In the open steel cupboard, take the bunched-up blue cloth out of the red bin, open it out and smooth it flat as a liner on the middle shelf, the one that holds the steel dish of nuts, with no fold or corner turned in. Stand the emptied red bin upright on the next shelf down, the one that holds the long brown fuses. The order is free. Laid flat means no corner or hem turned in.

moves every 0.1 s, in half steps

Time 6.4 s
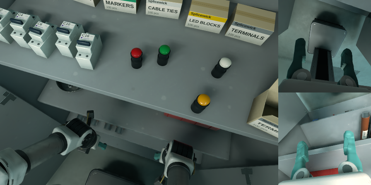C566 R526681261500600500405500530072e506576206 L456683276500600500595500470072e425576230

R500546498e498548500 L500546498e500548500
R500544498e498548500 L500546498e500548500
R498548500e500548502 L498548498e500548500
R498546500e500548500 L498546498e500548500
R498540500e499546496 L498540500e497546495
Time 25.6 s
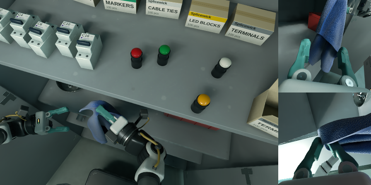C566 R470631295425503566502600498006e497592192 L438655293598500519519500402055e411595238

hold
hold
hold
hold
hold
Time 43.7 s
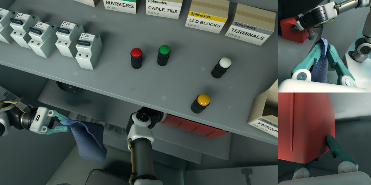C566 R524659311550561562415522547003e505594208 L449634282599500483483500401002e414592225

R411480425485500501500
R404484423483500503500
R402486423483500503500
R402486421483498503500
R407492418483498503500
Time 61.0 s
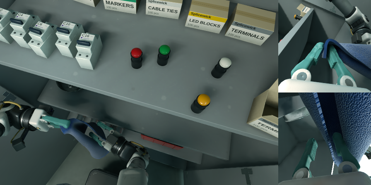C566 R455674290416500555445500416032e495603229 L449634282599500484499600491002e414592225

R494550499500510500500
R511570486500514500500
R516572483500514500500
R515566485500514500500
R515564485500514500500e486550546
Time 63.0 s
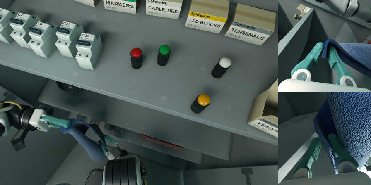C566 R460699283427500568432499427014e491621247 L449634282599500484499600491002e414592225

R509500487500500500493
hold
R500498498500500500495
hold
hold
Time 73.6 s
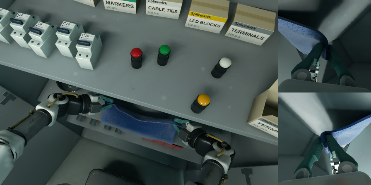C566 R535669297456561566478564426002e507597216 L473669316574561530523436573002e420594235

R537526608505516476500 L530526610517484516500
R536526612502514482500 L532526611512486513500
R538530614501514486500 L534528613510486512500
R537530616498514487500 L535528615508486512500
R537532616498512487500 L537530618506488511500
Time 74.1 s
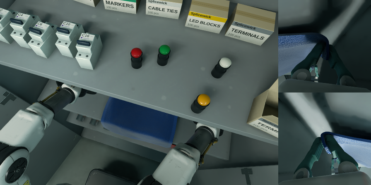C566 R544676324471566569478566428002e508607235 L481676343563566541523433571002e427603254

R535532615500510490500 L535530615504490509500
R536532612502508492500 L534532611505492507500
R536532605 L531532606
R531528590 L528528592
R524522574502502498500 L523522576
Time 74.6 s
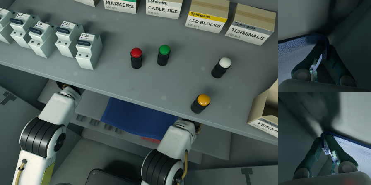C566 R551684348477568569479566428002e515628251 L489684368558568544523434571002e437622271

R518514561 L518514561
R515510548 L515510548
R508506528 L508504530
R504502511
R500496500
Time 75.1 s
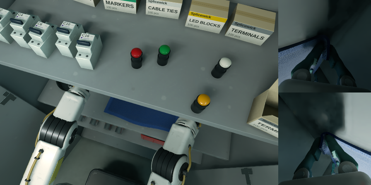C566 R554686357477568570478567429002e522642254 L492686376558567545522433571002e440636278

hold
L498500498
hold
hold
L496500497
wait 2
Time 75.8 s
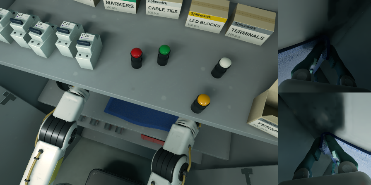C566 R554686357477568570478567429002e522642255 L491686376559567545522433571002e440636278

hold
R500494502 L500494500
R501490504502502500533 L503490505502500500533
R503488507 L503488507502498500500
R503488505504502499500 L503488507504498501500
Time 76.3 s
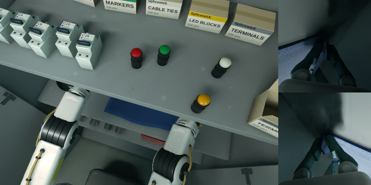C566 R554685358478567571478567429002e523644255 L492685377558567546522433571014e440637278

R501488504505502497500 L501488504504498501500
R501488504505502497500 L502492502504498501500
R501490506503502496500 L501498504504498501500
R503494505503502496500 L501494506506498501500
R503492505505502497500 L503492505
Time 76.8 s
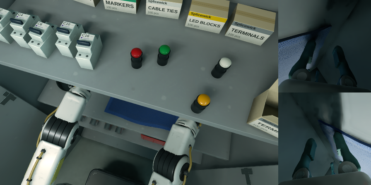C566 R555683360481566573479570431035e523644255 L492683379557566549522430568035e441638278

R502484500505502495500 L500484502506498499500
R504460480513502495500 L484462489513498497500
R505436456520500494500 L468438469522500492500
R495432425519498496500 L456432438520502492500
R484448407513498497500 L454446415511502494500e438390442
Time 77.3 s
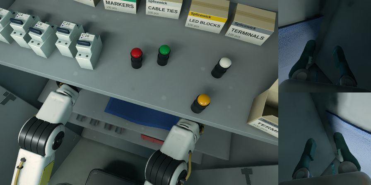C566 R556673351483558580481578440035e517629250 L487673372559557557518422560035e436623272

R477466395506498499500 L457466399
R472474388502496502500 L457474393500504498500
R469476383 L457478389
R469478383497494504500 L455478389496504499500
R471478384495496503500 L458480387492502498500
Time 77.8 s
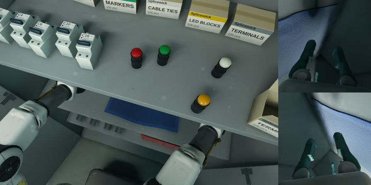C566 R549667325481556581481579441035e509607234 L477667347561556556518421559035e423603254

R473480384495496505500 L458480387491502496500
R471480384493496505500 L460482388485498493500
R469482383491494506500 L457482389477494491500
R467482383486494507500 L458482387469492490500
R469482383484494509500 L458482387466490489500
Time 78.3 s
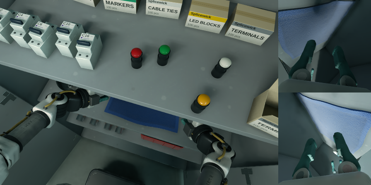C566 R542663298476560576480574436035e507595211 L467663321562560550512430570035e419593231

R469482383484494509500 L460484388464488488500
R472484390484494509500 L461486394466488489500
R481488425 L474490427475492491500
R493494466 L488494467
L497498495494500499500
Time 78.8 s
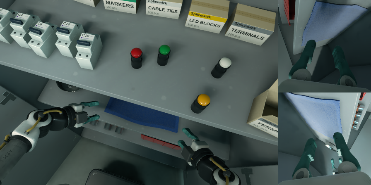C566 R538660280471564571478568430035e507592189 L461660303564565542502444583035e417592212

L499500504
hold
hold
hold
R500496498 L500496500
hold
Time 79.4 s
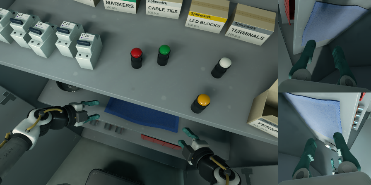C566 R538660280471565570478567429035e507592190 L461660304564565542502444583035e417592213

hold
hold
hold
hold
hold
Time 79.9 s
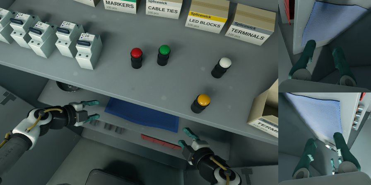C566 R538660280471565571478567429035e507592189 L461660304564565542502444583035e417592213

hold
hold
hold
hold
hold
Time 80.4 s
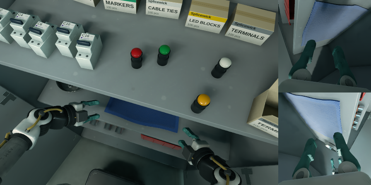C566 R538660280471565571478567429035e507592189 L461660304564565542502444583035e417592213

done
